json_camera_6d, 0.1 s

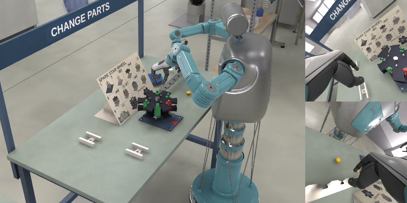R 160 -207 2550, -16 86 48, 28 51 -81, 13, tips 15 27 124, 16 67 125, 6 43 74. L 35 -101 2017, -1 84 54, 96 16 -22, 14, tips 15 -27 124, 15 -67 125, 7 -44 74. Base. Camera 1348, 1 -84 -54
{"right": {"position": [0.160, -0.207, 2.550], "rotation": [0.946, -0.004, 0.324, 0.281, 0.508, -0.814], "gripper": 0.013, "thumb": [0.015, 0.027, 0.124], "index": [0.016, 0.067, 0.125], "middle": [0.006, 0.043, 0.074]}, "left": {"position": [0.035, -0.101, 2.017], "rotation": [0.268, -0.519, 0.812, 0.963, 0.157, -0.218], "gripper": 0.014, "thumb": [0.015, -0.027, 0.124], "index": [0.015, -0.067, 0.125], "middle": [0.007, -0.044, 0.074]}, "base": [0.000, 0.000, 0.000]}

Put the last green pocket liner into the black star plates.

{"right": {"position": [0.184, -0.227, 2.595], "rotation": [0.851, -0.096, 0.516, 0.498, 0.462, -0.734], "gripper": 0.014, "thumb": [0.016, 0.026, 0.124], "index": [0.015, 0.067, 0.125], "middle": [0.006, 0.044, 0.074]}, "left": {"position": [0.035, -0.101, 2.017], "rotation": [0.268, -0.518, 0.812, 0.963, 0.156, -0.218], "gripper": 0.014, "thumb": [0.015, -0.026, 0.125], "index": [0.015, -0.067, 0.126], "middle": [0.007, -0.044, 0.074]}, "base": [0.000, 0.000, 0.000]}
